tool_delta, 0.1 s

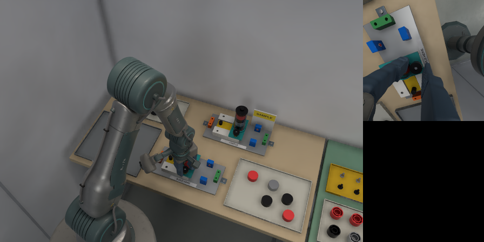R -24 1194 671, 0 100 0, -85 0 -52, 35. Base. Camera 1261, -2 79 61, 100 2 0

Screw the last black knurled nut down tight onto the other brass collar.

R508497501499500447500 B500500500
